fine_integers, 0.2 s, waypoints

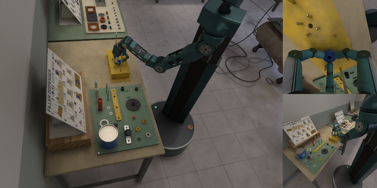R 137 -521 853, 0 2 -100, 27 96 2, 29, tips 0 -24 136, 19 11 136, -19 11 136. Base. Camera 1084 73 1974, -56 -22 -80, -51 85 13
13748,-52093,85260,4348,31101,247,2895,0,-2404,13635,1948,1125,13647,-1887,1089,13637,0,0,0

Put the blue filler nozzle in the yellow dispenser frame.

13747,-52110,83846,4341,31099,205,1419,0,-2158,13457,1648,925,13450,-1587,889,13439,-2,0,0
